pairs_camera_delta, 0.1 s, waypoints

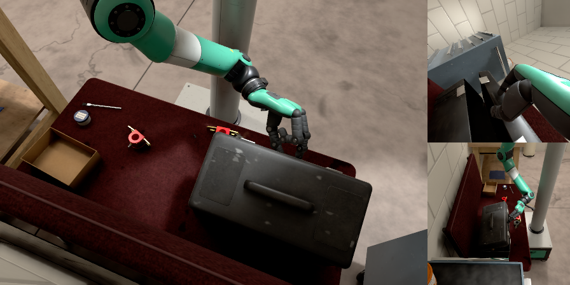R 191 21 712, 14 98 15, 66 2 -75, 20, tips 24 30 154, 22 86 155, 9 54 92. Camera 844, 2 -48 -88

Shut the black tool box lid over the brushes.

position x=+9 y=+7 z=+54 rotation rx=+1.1 ry=-1.6 rz=-5.1 grip=+6 thumb thumb_x=-4 thumb_y=-5 thumb_z=+0 index index_x=-1 index_y=+1 index_z=+0 middle middle_x=+0 middle_y=+0 middle_z=+1
